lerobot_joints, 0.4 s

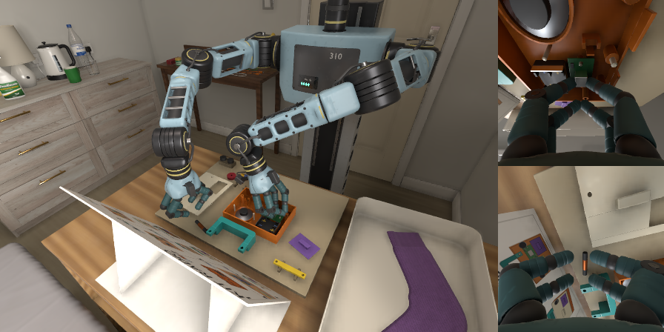R joints 92 21 -112 57 -76 74 49, 598 -174 59, -1 0 -100, -96 28 1, 18, tips 19 -16 109, 19 18 109, -19 18 109, -19 -18 109. L joints 96 -8 -121 67 100 -90 69, 471 31 51, 0 47 -88, -100 2 1, 11, tips 19 13 131, 19 -14 131, -19 -6 128, -19 6 128. Torso joints 630. Base. Camera 914 242 563, -67 -45 -59, -53 85 -4
{"right_j1.pos": 92.5, "right_j2.pos": 21.5, "right_j3.pos": -111.5, "right_j4.pos": 57.0, "right_j5.pos": -76.4, "right_j6.pos": 74.2, "right_j7.pos": 49.4, "right_grip.pos": 16, "right_thumb_x.pos": 18.5, "right_thumb_y.pos": -15.9, "right_thumb_z.pos": 109.0, "right_index_x.pos": 18.6, "right_index_y.pos": 18.2, "right_index_z.pos": 109.1, "right_middle_x.pos": -18.6, "right_middle_y.pos": 17.7, "right_middle_z.pos": 109.3, "right_ring_x.pos": -18.6, "right_ring_y.pos": -17.7, "right_ring_z.pos": 109.3, "left_j1.pos": 96.3, "left_j2.pos": -7.9, "left_j3.pos": -121.4, "left_j4.pos": 66.6, "left_j5.pos": 99.7, "left_j6.pos": -90.0, "left_j7.pos": 69.5, "left_grip.pos": 9, "left_thumb_x.pos": 18.6, "left_thumb_y.pos": 13.2, "left_thumb_z.pos": 130.8, "left_index_x.pos": 18.6, "left_index_y.pos": -13.5, "left_index_z.pos": 130.7, "left_middle_x.pos": -18.6, "left_middle_y.pos": -6.3, "left_middle_z.pos": 127.9, "left_ring_x.pos": -18.6, "left_ring_y.pos": 5.7, "left_ring_z.pos": 128.1, "t1.pos": 629.6, "forward.pos": 0.0, "left.pos": 0.0, "turn_left.pos": 0.0}

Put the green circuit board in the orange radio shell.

{"right_j1.pos": 91.7, "right_j2.pos": 21.2, "right_j3.pos": -111.7, "right_j4.pos": 56.4, "right_j5.pos": -76.6, "right_j6.pos": 73.5, "right_j7.pos": 49.2, "right_grip.pos": 13, "right_thumb_x.pos": 18.5, "right_thumb_y.pos": -15.6, "right_thumb_z.pos": 109.2, "right_index_x.pos": 18.6, "right_index_y.pos": 15.6, "right_index_z.pos": 109.2, "right_middle_x.pos": -18.6, "right_middle_y.pos": 15.8, "right_middle_z.pos": 109.4, "right_ring_x.pos": -18.6, "right_ring_y.pos": -15.8, "right_ring_z.pos": 109.4, "left_j1.pos": 96.3, "left_j2.pos": -7.9, "left_j3.pos": -121.4, "left_j4.pos": 66.7, "left_j5.pos": 99.7, "left_j6.pos": -90.0, "left_j7.pos": 69.5, "left_grip.pos": 0, "left_thumb_x.pos": 18.6, "left_thumb_y.pos": 3.2, "left_thumb_z.pos": 127.1, "left_index_x.pos": 18.6, "left_index_y.pos": 3.2, "left_index_z.pos": 122.9, "left_middle_x.pos": -18.6, "left_middle_y.pos": 1.2, "left_middle_z.pos": 124.0, "left_ring_x.pos": -18.6, "left_ring_y.pos": -1.6, "left_ring_z.pos": 124.7, "t1.pos": 629.6, "forward.pos": -0.1, "left.pos": 0.1, "turn_left.pos": 0.0}
